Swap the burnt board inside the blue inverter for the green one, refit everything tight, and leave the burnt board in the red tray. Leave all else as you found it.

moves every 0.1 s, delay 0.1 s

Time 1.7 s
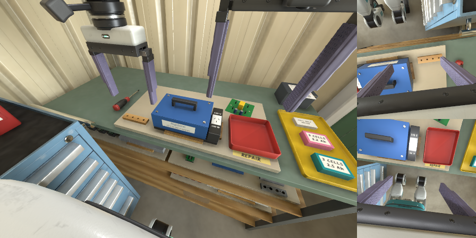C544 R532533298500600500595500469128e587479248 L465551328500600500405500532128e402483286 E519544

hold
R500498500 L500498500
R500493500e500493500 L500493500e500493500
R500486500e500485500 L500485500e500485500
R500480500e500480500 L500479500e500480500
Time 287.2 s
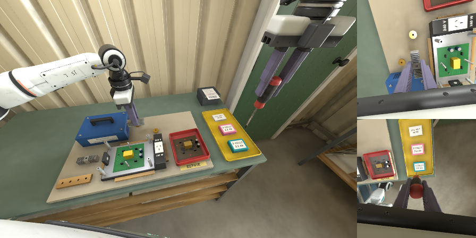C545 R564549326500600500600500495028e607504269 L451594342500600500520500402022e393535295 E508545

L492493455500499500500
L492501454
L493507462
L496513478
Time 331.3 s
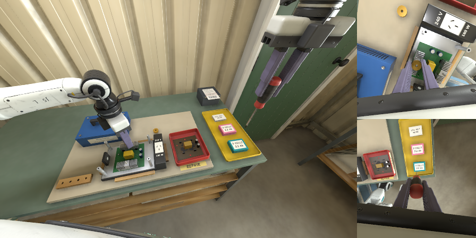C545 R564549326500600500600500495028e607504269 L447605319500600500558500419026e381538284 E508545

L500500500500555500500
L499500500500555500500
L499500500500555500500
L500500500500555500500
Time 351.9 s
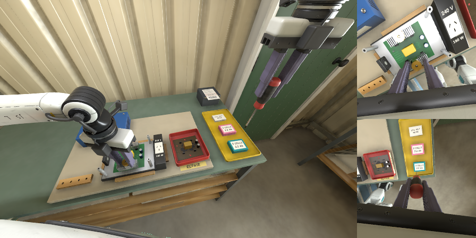C545 R564549326500600500600500495028e607504269 L451605299500600499600500495037e378534281 E508545

L500500500500442501500e501497501
L500500500500442501500
L500499500500442500500
L500499499500446500463
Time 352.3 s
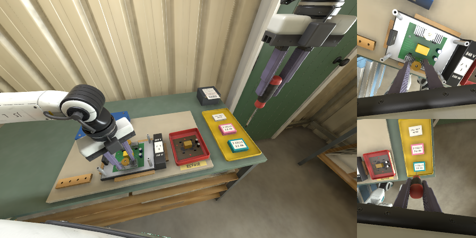C545 R564548326500600500600500495028e607504269 L451604299500600500558500582037e378533281 E508545

L500500499500467500500
L500501500500489500500
hold
L500500500
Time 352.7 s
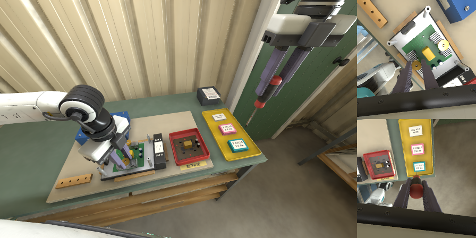C545 R564548326500600500600500495028e607504269 L451604299500600500531500595025e378533281 E508545

hold
L500500500500504500500
L500500500500524500500
L500500500500546500500e500498500
L500500500500556500500
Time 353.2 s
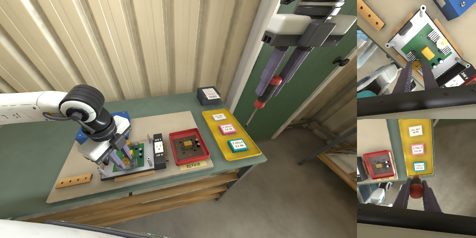C545 R564548326500600500600500495028e607504269 L451604299500600500546500589025e378534281 E508545

L500500500500558500500
L500500500500559500500e500499500
L500500500500558500500
L500500500500558500500
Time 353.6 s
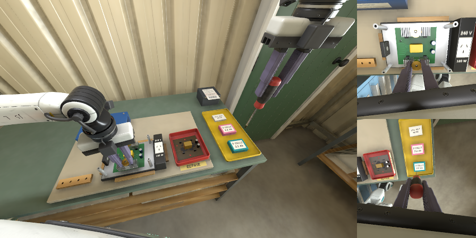C545 R564549326500600500600500495028e607504269 L451605299500600500598500521025e378534281 E508545

L500500500500558500500
L500500500500558500500e500497500
L500500500500558500500
L500500500500558500500
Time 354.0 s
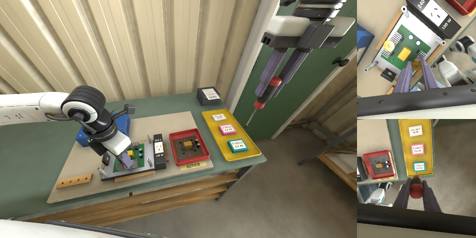C545 R564549326500600500600500495028e607504269 L452605299500600500578500438025e379533281 E508545

L500500500500558500500
L500500500500558500500e500497500
L500500500500558500500
L500500500500558500500
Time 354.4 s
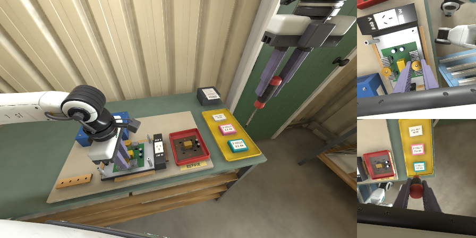C545 R564548326500600500600500495028e607504269 L452604299500600500501500400025e379533281 E508545

L500500500500559500500
L500500500500559500500
L500500500500558500500e498497499
L500500500500558500500
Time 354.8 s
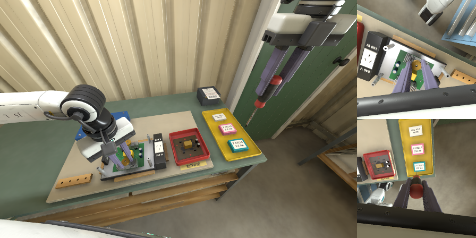C545 R564548326500600500600500495028e607504269 L452604299500600500423500437025e379533282 E508545

L500500500500558500500
L500500500500558500500
L500500500500558500500
L500500500500558500500e499497499
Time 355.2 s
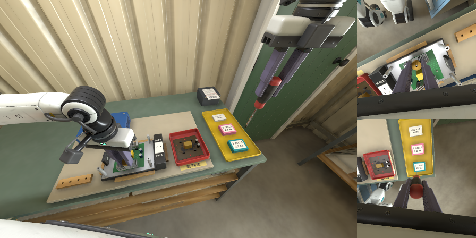C545 R564549326500600500600500495028e607504269 L451605299500600500402500520025e379534281 E508545

L500500500500554500512
L500500500500533500500
L500500500500511500500
L500500500500502500500
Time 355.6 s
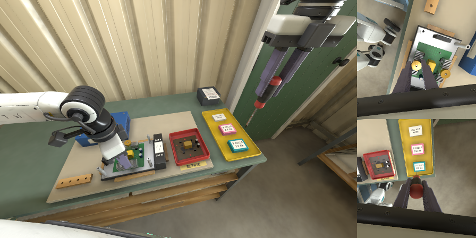C545 R564549326500600500600500495028e607504269 L451604299500600500440500580025e378533281 E508545

hold
hold
L500500500500496500500
L500500500500475500500
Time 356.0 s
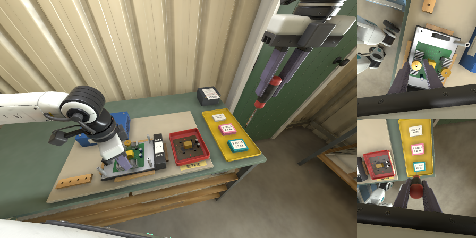C545 R564549326500600500600500495028e607504269 L451604299500600500442500581037e378533281 E508545

L500500500500453500500
L500500500500444500500
L500500500500442500500e499499500
L500500500500442500500
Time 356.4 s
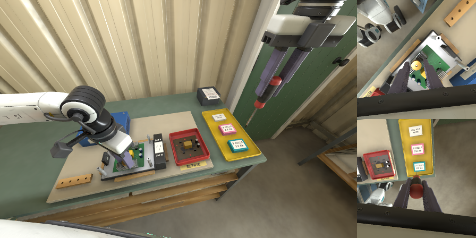C545 R564549326500600500600500495028e607504269 L451604299500600500406500535037e379534281 E508545

L500500500500442500500
Re499500500 L500501500500442499500e499498499
L500500500500442499500
L500499500500442500500
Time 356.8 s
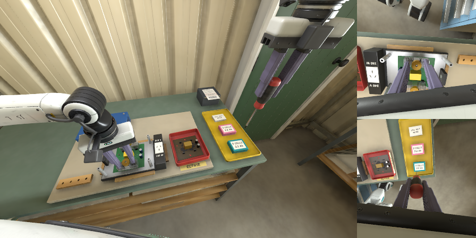C545 R564549326500600500600500495028e607504269 L451605299500600500414500449037e379534281 E508545

L500500500500442500500
L500501500500442500500e500499500
L500500500500442500500
L500499500500442500500
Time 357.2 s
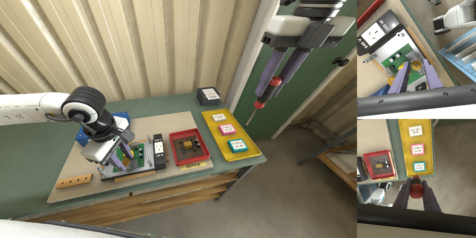C545 R564549326500600500600500495028e607504269 L451605299500600500486500401037e379533281 E508545

L500500500500442500500
L500500500500442500500e498499499
L500500500500442500500
L500500500500442500500
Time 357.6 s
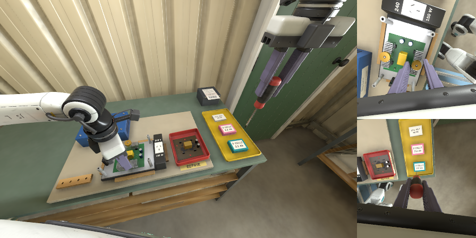C545 R564549326500600500600500495028e607504269 L451605299500600500568500426037e379534281 E508545

L500500500500442500500e499500499
L500500500500442500500
L500500500500442500500
L500500500500442500500e501499500
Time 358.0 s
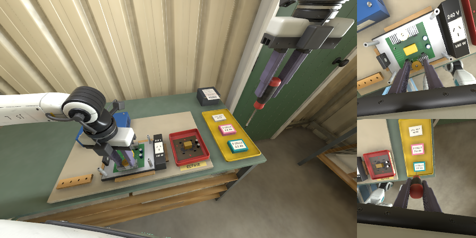C545 R564549326500600500600500495028e607504269 L451605299500600500598500517037e378535281 E508545

L500500500500442500500
L500500500500442500500
L500500499500446501463e501498501
L500500500500467501500
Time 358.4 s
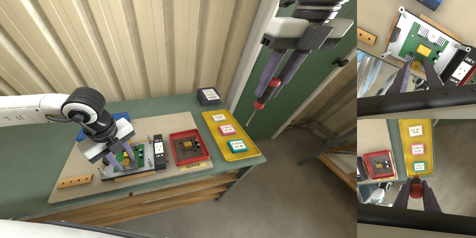C545 R564549326500600500600500495028e607505269 L451605299500600500549500587037e378534281 E508545

L500500500500489500500
hold
L500500500
hold
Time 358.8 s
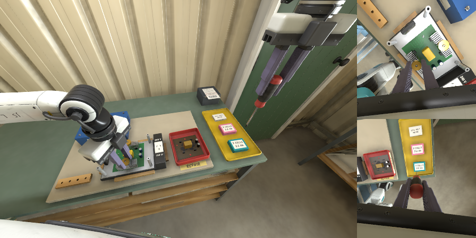C545 R564548326500600500600500495028e607504269 L451604299500600500531500595026e378533281 E508545

hold
hold
L500500500500524500500
L500500500500549500500
L500500500500558500500
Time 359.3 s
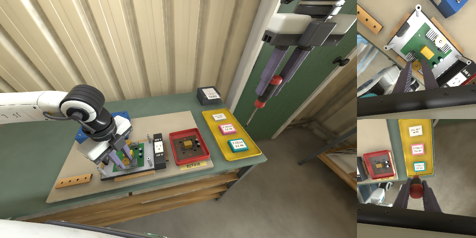C545 R564548326500600500600500495028e607504269 L451604299500600500555500584026e378533281 E508545

L500500500500558500500e500497500
L500500500500558500500
L500500500500558500500
L500500500500558500500
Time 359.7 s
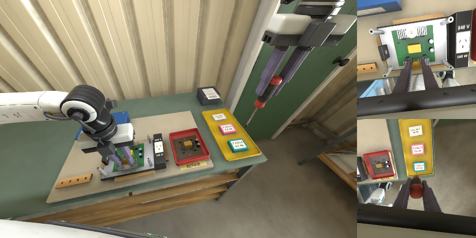C545 R564548326500600500600500495028e607504269 L451604299500600500599500511026e378533281 E508545

L500500500500558500500
L500500500500558500500e500497500
L500500500500558500500
L500500500500558500500
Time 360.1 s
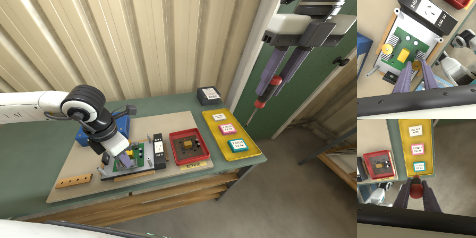C545 R564548326500600500600500495028e607504269 L451604299500600500563500422026e379533281 E508545

L499500500500558500500
L499500500500558500500e499497499
L499500500500558500500
L500500500500558500500
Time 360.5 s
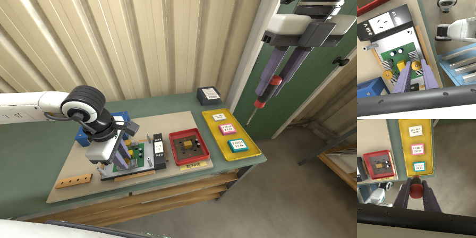C545 R564549326500600500600500495028e607504269 L451605299500600500479500402026e379533281 E508545

L500500500500558500500
L500500500500558500500
L499500500500558500500e499499499
L500500500500559500500
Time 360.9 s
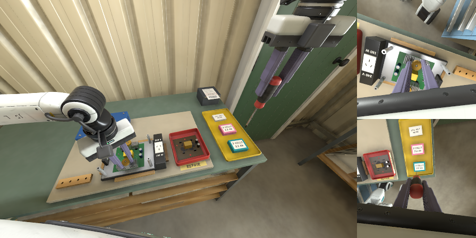C545 R564549326500600500600500495028e607504269 L452605299500600500416500445026e379534281 E508545

L500500500500559500500
L500500500500558500500e500498500
L500500500500558500500
L500500500500558500500
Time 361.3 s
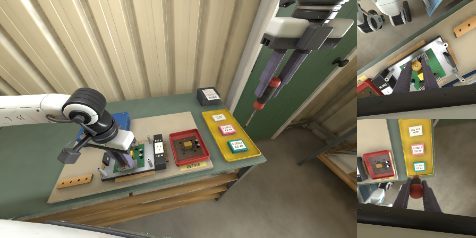C545 R564550326500600500600500495028e607504269 L451606299500600500409500541026e379534281 E508545

L500500500500554500511
L500500500500533500500
L500500500500511500500
hold
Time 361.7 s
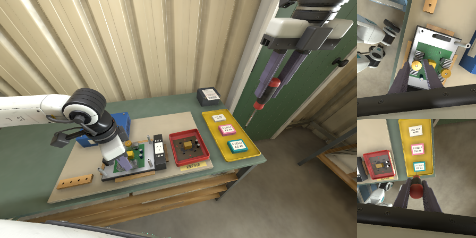C545 R564550326500600500600500495028e607504269 L451606299500600500441500581037e378535281 E508545

L500500500500496500500
L500500500500475500500
L500500500500453500500e501498500
L500500500500444500500
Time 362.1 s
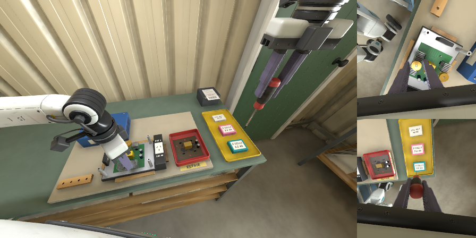C545 R564550326500600500600500495028e607504269 L451606299500600500422500563037e378535281 E508545

L500500500500442500500
L500500500500442500500e500498500
L500500500500442500500
L500500500500442500500
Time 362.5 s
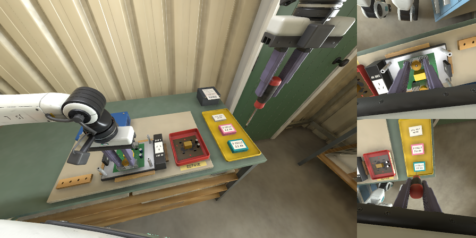C545 R564549326500600500600500495028e607504269 L451605299500600500402500480037e379533281 E508545

L500500500500442500500
L500500500500442500500e500499500
L500500500500442500500
L500500500500442500500
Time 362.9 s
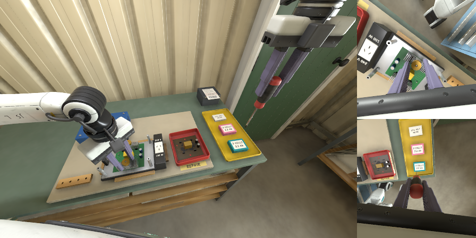C545 R564549326500600500600500495028e607504269 L451605299499600500454500411037e379533282 E508545

L500500500500442499500
L500500500500442500500e499497499
L500500500500442500500
L500500500500442500500
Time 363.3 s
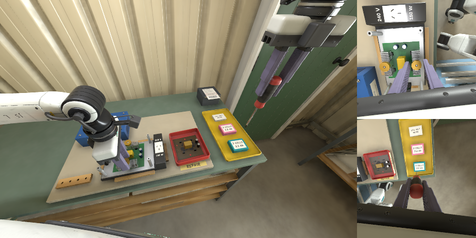C545 R564548326500600500600500495028e607504269 L451604299500600500550500413037e379533281 E508545

L500500500500442500500
L500500500500442500500
L500500500500442500500e501497500
L500500500500442500500
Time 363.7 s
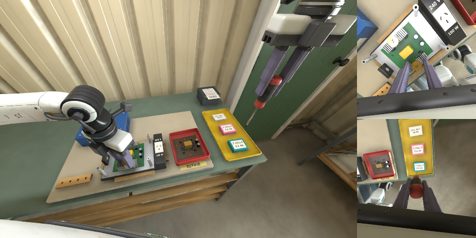C545 R564548326500600500600500495028e607504269 L451605299500600500596500474037e378534281 E508545

L500500499500442500500
L500500500500442501500
L500500500500442501500
L500500500500442500500e500499500
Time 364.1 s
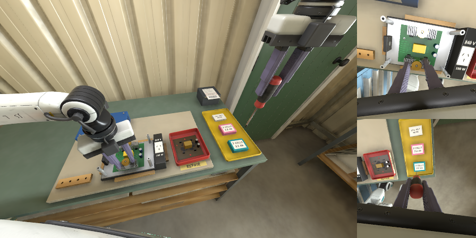C545 R564548326500600500600500495028e607504269 L451605299500600500581500558037e378534281 E508545

L500500500500446500463
L500500500500467500500
L500500500500489500500
hold
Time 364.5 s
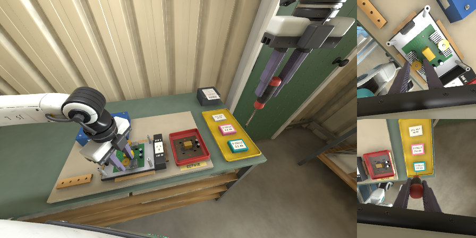C545 R564549326500600500600500495028e607504269 L451605299500600500531500595036e378534281 E508545

hold
hold
L500500500500504500500
L500500500500523500500
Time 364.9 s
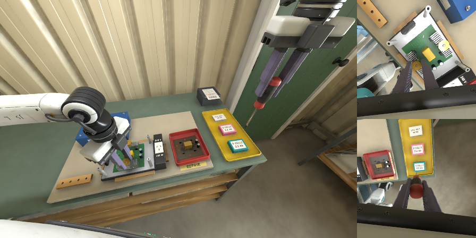C545 R564549326500600500600500495028e607504269 L451605299500600500533500594026e378534281 E508545

L500500500500544500500
L500500500500553500500e500498500
L500500500500555500500
L500500500500555500500
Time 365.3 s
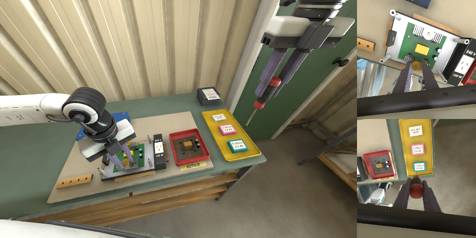C545 R564549326500600500600500495028e607504269 L451606299500600500583500556026e378535281 E508545

L500500500500555500500
L500500500500555500500e499497499
L500500500500555500500
L500500500500554500500
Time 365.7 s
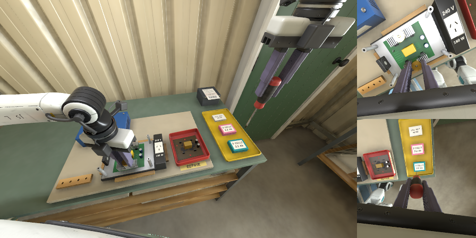C545 R564549326500600500600500495028e607504269 L451605299500600500594500465026e379533281 E508545

L500500500500554500500
L500500500500555500500
L500500500500555500500e500497500
L500500500500555500500
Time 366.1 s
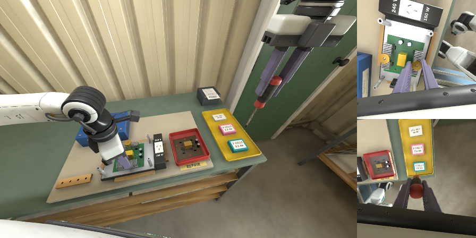C545 R564549326500600500600500495028e607504269 L452605299500600500546500411026e379534281 E508545

L499500500500555500500
L499500500500555500500
L499500500500555500500
L500500500500555500500e500497500
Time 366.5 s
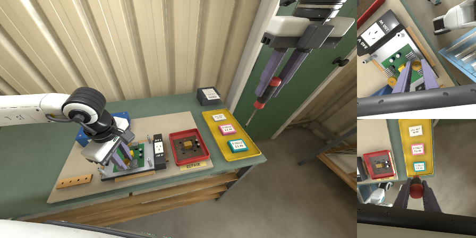C545 R564549326500600500600500495028e607504269 L451605299500600500465500407026e378534281 E508545

L500500500500555500500
L500500500500555500500
L500500500500554500500
L500500500500555500500
